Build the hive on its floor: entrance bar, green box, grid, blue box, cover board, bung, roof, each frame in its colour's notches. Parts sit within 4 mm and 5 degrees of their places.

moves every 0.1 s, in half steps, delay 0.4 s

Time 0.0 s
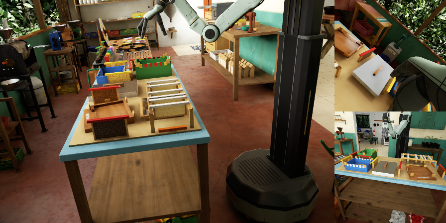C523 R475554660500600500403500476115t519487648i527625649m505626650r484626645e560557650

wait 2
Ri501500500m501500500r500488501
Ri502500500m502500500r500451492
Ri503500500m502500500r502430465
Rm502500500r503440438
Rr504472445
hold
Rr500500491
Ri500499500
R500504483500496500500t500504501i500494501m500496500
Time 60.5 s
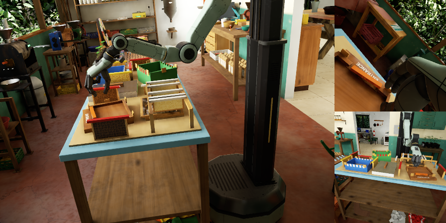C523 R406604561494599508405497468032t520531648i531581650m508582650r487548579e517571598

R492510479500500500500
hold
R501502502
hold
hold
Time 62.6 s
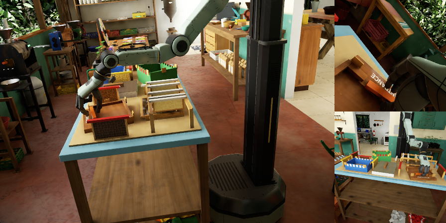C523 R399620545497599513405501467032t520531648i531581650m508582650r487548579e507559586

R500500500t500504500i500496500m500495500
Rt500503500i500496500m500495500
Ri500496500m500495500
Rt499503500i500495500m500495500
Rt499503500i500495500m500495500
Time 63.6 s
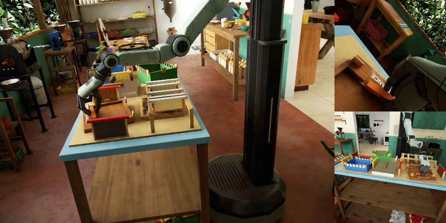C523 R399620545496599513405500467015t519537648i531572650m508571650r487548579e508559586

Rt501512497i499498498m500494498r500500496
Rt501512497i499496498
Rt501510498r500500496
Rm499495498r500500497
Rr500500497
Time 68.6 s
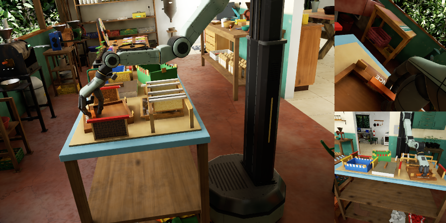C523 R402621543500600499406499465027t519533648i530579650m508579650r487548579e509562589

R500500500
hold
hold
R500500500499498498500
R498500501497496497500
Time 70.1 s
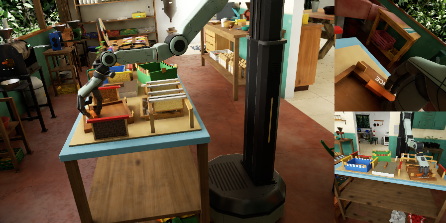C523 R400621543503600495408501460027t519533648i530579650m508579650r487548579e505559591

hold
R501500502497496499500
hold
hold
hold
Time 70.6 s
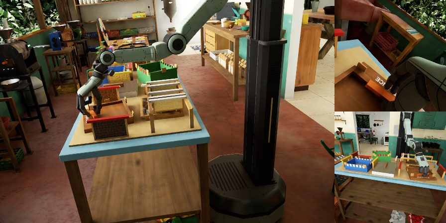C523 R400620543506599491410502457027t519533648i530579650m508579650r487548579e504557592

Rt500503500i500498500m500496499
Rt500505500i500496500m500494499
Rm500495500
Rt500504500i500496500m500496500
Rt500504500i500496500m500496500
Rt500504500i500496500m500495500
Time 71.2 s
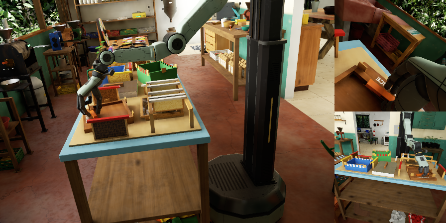C523 R400620543507599491411502455024t519534648i530578650m508577650r487548579e503557592

Rt500499500i500496500m500498500
Rt500502500i500500499
Rt501507498i500499499m499498498r500500498
Rt501511497i500498499m499496498r500500496
Rt501511497i499497499
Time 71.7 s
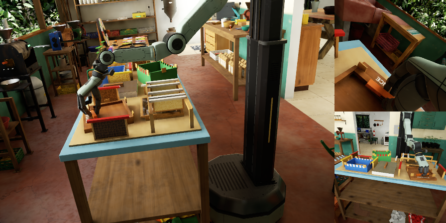C523 R400620543506599491410502455013t519539649i531572650m509571650r487548579e503557592

Ri499496499m500495498r500500496
Ri499495499r500500497
Rr500500497
Rr500501497
hold
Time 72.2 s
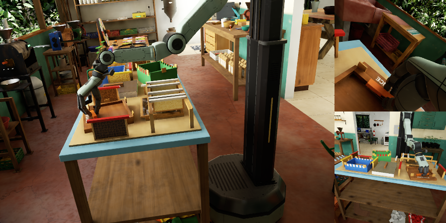C523 R400620543507599491410502455012t520541648i531572649m508571650r487548576e503557592

R500500500500502500500r500501497
R498500501498504501500
R498500501499504503500r500501497
R498500501501504502500
R498500501501504502500
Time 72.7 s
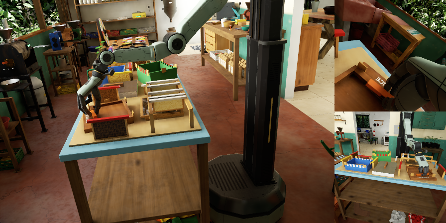C523 R400620543507599491410502456012t520541648i530572650m508571650r487549571e503557592

Rr499502499
R500500500498504501500
R498498501
R498500501501504502500
R498500501501504502500
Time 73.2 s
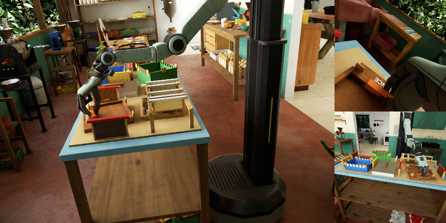C523 R400620543505599490409500459012t519541648i530572650m508571650r487550568e504558592

R498500501
R498498501499504503500
hold
R500500500501504502500
R498500501
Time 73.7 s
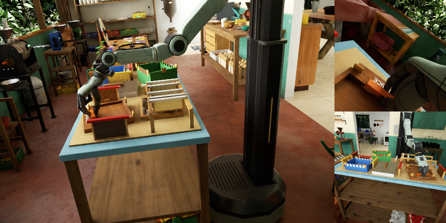C523 R399620543503599489407499462012t519541648i530572650m508571650r486552567e505559592

hold
R500500500503502501500
R500502500
R500502500503500501500
R500500500504498500500
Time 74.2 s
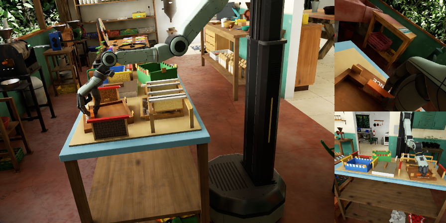C523 R399620543501599489406498465012t520541648i530572650m508571650r486552567e506560592

R500500500504500500500
R500502500503500501500
R502502499503500501500
R502502499504500500500
R499500498505500502500
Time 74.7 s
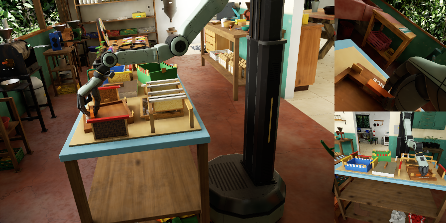C523 R399620543501600492406498465012t520541648i530572650m508571650r486552567e506560591

R499500498
R502502499503500501500
R502502499504500500500
R502502499504500500500
R499500498503500501500
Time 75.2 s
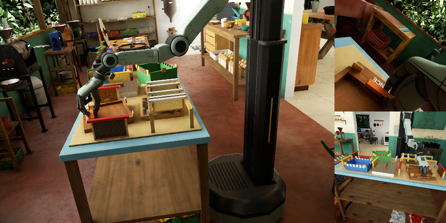C523 R399621543499600495406498465012t520541648i530572650m508571650r486552567e506560590

R500502500503500501500
R503500501503500501500
R507500502
R507500502t500504499i500498499m500497499
R504500500t500501500i500499500m500499500
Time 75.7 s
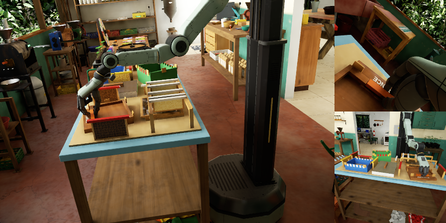C523 R399621543498600498406498465012t520541648i530572650m508571650r486552567e507560589

Rt500499500i500501500m500501500
hold
Rt500499500i500501500m500501500
Rt500499500i500501500m500501500
Rt500495500i500505500m500506500r500500501
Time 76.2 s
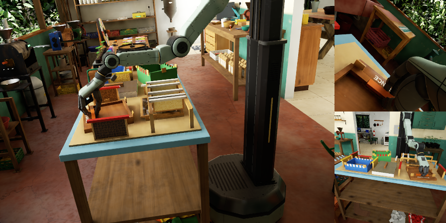C523 R400621543498600499406498465013t520540649i531573650m509571650r486552567e508561589

Rt500495500i500505500m500506500r500498505
Rr501497508
Ri500501500r501497508
Rr500499506
Rr500499505
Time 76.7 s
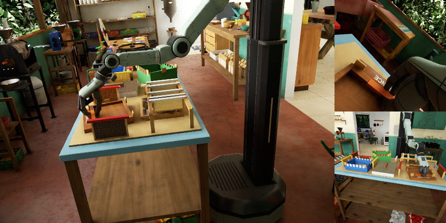C523 R400622543498600499406498465020t519536649i531576650m508576650r486552568e508561589

hold
hold
R502476510502502499500t500497500i500503500m500503500
R503452525502506499500t500493500i500507500m500507500
R508446555501514497500t500491500i500509500m500509500
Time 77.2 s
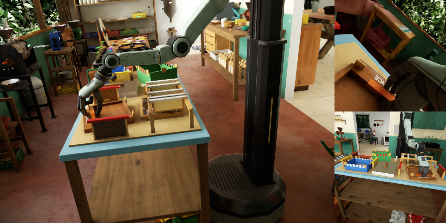C523 R400622543498600499406498465026t519534649i531579650m509579650r486548579e508561589

R514454584500520494500
R516460601502524493500
R518466604502526493500
R520468604502526493500
R521466603501526491500
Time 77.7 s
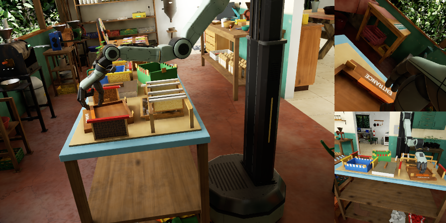C523 R401612552499600500404499472041t519526649i531586650m509586650r487548579e510564592

R524468604501526491500
R524470604502526493500
R527478605501526491500
R529484607501526491500
R529486607501528491500
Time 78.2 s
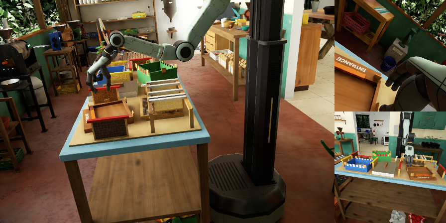C523 R407603580505600500400505496044t519525649i531588650m509588650r487548579e514570602

R532488608501528491500
R535488606499528492500
R537488606499528492500
R537486606499526492500
R539488605499526492500
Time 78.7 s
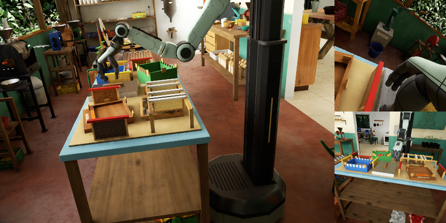C523 R415597608511599497403511521044t519525649i531588650m509588650r487548579e517573611

R541488604498528494500
R542488602498528494500
R544486601497528493500
R545486603497528493500
R546488600497528493500
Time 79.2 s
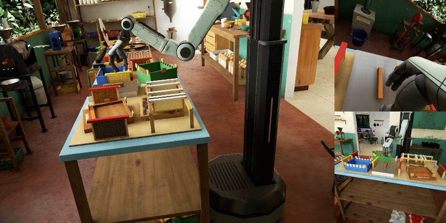C523 R426594637516598491412518544044t519524649i531588650m509588650r487548579e519574622

R550488599497528493500
R552488598496528495500
R552488598496528495500
R554496597496528495500
R555506595496528495500
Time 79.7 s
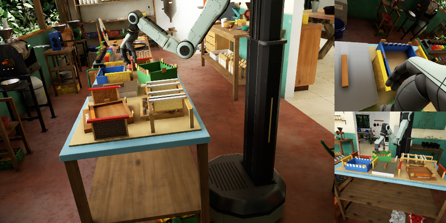C523 R438590664518597483428525565044t519524649i531588650m509588650r487548579e521574633

R553520589496528495500
R549530580496524495500
R537532559497518497500
R524528536499512498500
R510516515
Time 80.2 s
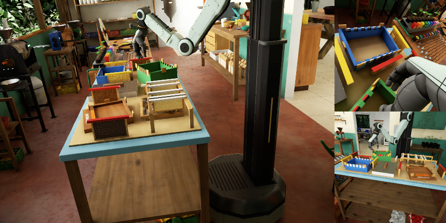C523 R453589691516595474449531581044t519525649i531588650m509588650r487548579e524572645

R501504504
hold
R499500498500500500500
R499502498
R499518498
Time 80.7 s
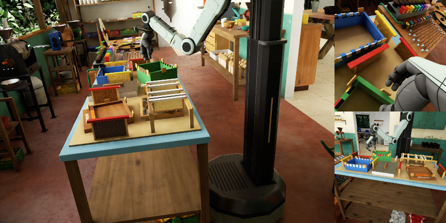C523 R460596702514594469460534585044t519525649i531588650m509588650r487548579e529573651

R499536498
R499546498
R500550500
R500552500
R500550500
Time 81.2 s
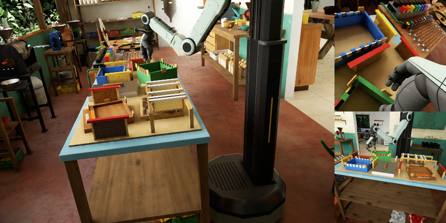C523 R460599702514594469461534585044t519525649i531588650m509588650r487548579e529573650

R502544499
R502536499
R500520500501500502500
R500508500
Rr500500501
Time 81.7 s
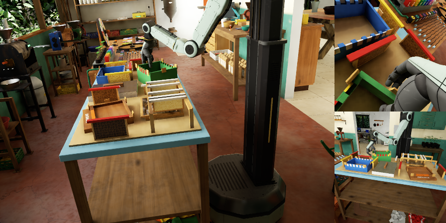C523 R460612702515594469460534585044t519525649i531588650m509588650r487548579e533576648

Rt500503500i500498500m500498500
Rt500506500i500495500m500494500
Rt500505500i500495500
Rt500504500i500495500m500494500
Rt500504500i500495500m500494500
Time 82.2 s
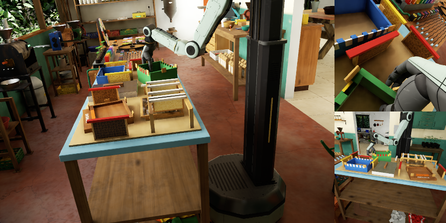C523 R460616702514594469460534585044t519524649i531588650m509588650r487548580e534577647

Rt500504500i500495500m500494500
Rt500504500i500495500m500494500
Rt500504500i500495500m500494500
Rt500504500i500495500m500494500
Rt500504500i500494500m500494500
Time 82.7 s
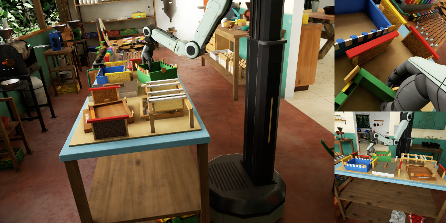C523 R460616702514594470460533585029t519532649i531580650m509579650r487548580e534577647

Rt500505500i500494500m500494500
Rt500505500i500494500m500494500
Rt500499500i500494500m500499499
Rt500505499i499497499m499495498
Rt501517495i498493497m499491495r500500497
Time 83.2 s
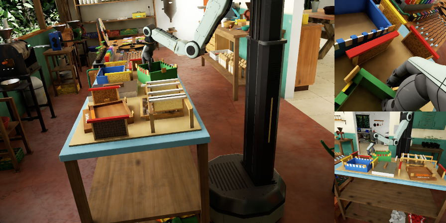C523 R460616702514594470460533585015t520537649i531572650m509570650r487548580e534577647

Rt503527491i498489495m499487494r500500496
Rt503529489i498487495m499485493
Rr500500496
hold
Rr500500497
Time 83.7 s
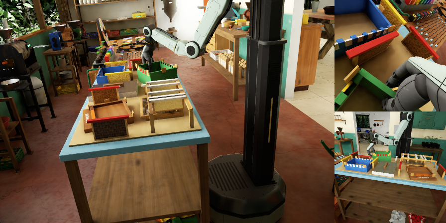C523 R460616702514594470460533586010t519539649i530568650m508568650r487548579e534578646

Rt502526490i497487495r500501497
hold
Rr500501497
R500498500
Rr500501497
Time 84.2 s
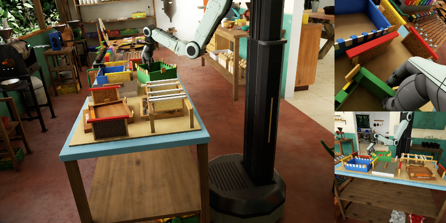C523 R460616702513595471460532586008t520541648i531568650m509568650r486549574e535578646

hold
hold
R502474499r500501498
R502450499
R501426502
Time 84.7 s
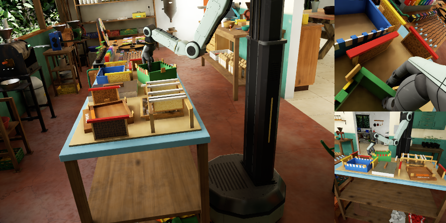C523 R460616702513595471460532586008t520541648i531568650m509568650r486551569e535578646

R501410502
R498396501
R490398497
R459424488
R426456474497502497500
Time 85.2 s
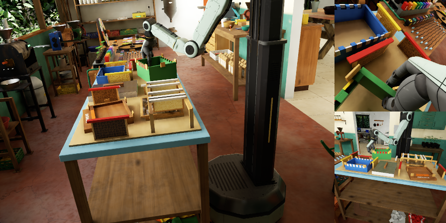C523 R460607702513595471460532586008t520541648i531568650m509568650r486552567e533577647

R410480459
R406490448497502499500
R411492439497504499500
R420490434
R424490428496502501500
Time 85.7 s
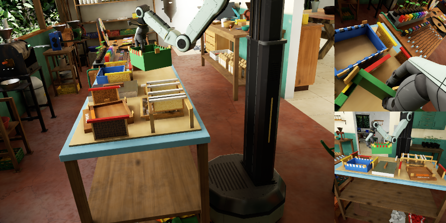C523 R449586698513595471461532586008t520541648i530568650m509568650r486552567e521568651

R427492425496502501500
R433492418497504499500
R438492414
R444492412496502501500
R449494410496502501500
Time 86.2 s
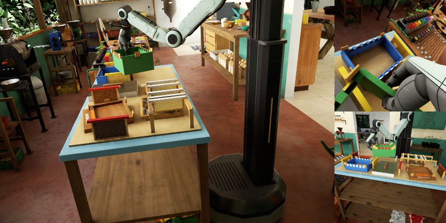C523 R426585680513595471463532587008t520541648i530568650m509568650r486552567e507559644

R456494405496502500500
R461496401496504500500
R467496399
R473496399497502499500
R479496397497502499500
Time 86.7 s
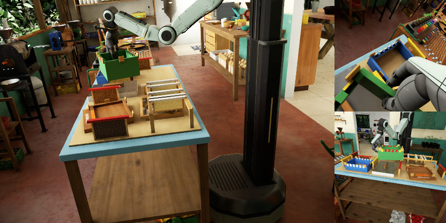C523 R411584659512595471465531588008t520541648i530568650m509568650r486552567e497552633

R484496395496502500500
R493498396494502500500
R498496396494504500500
R504496396
R510496396497502497500
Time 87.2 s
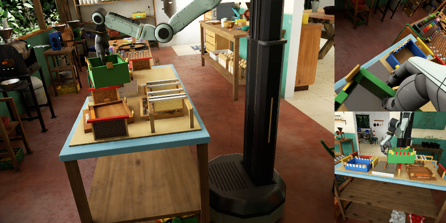C523 R401584628511595471467531589008t520541648i530568650m509568650r486552567e492547618

R518498395497502497500
R525498397496502500500
R536502403496502500500
R541510414496502500500
R530540444
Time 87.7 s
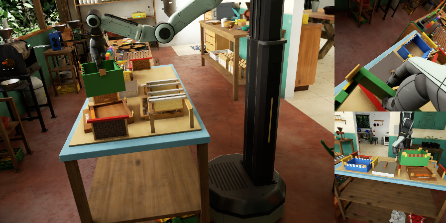C523 R402584599510595471470531590008t520541648i530568650m509568650r486552567e491545604

R513570478
R502568499
R500546504
R501520502
R503504501
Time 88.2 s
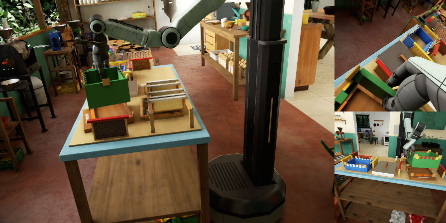C523 R410589577509595471471530591008t520541648i530568650m509568650r486552567e497549592

hold
hold
R499508503495500498500
R500518504492500496500
R499520503
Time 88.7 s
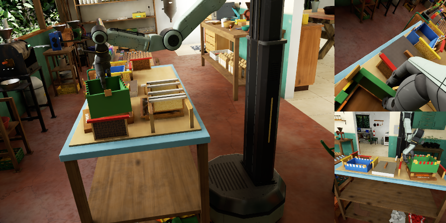C523 R410600577509595471471531591008t520541648i530568650m509568650r486552567e499552592

R501518502
R502518499
R502518499500500500500t501519493i499491496m498488494
R500510500t500507498i500497499m499496498
Rt501500500i500501500m500501500
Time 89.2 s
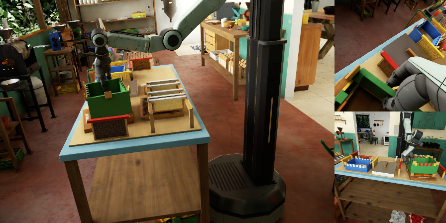C523 R410605577510594469471533590008t520541648i530568650m509568650r486552567e499552593

R501502502t501500500
Rt500500499i499501500m501501500
Rt500500499i500501500m500501500
Rt500498500i500503500m500504500
Rt499494500i500509500m500509500r500498504
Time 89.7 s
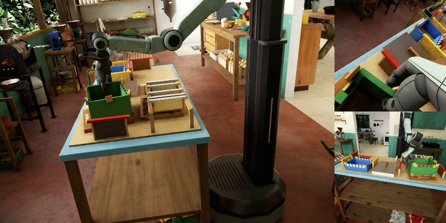C523 R410608577510595470471532590010t520539648i531569650m509569650r486552567e499553593

Rt499490501i500511500m499511500r500497507
Rt500489500i500512500m499512499r500497508
Rt500494500r500499507
Rt500498500m500504500r500500506
Rt500501500r500500503
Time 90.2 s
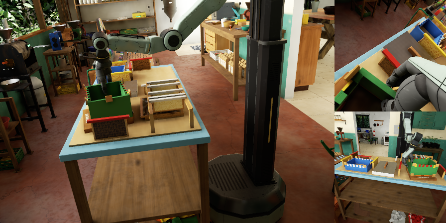C523 R410608578510595469471533590022t520534648i530575650m509576650r486550569e499553593

Rr500500502
Rm500499500
Rr500500501
hold
R500496500
R500476500
